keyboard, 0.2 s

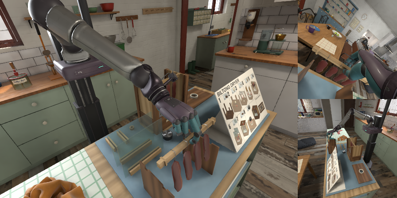R 97 319 304, 24 93 -29, 60 -38 -71, 6, tips 15 36 124, 23 58 125, 6 58 125, -10 42 56, -22 42 51. Base. Camera 597, -4 51 86, 100 8 0

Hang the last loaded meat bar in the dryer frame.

> a6 r46 w13 x6
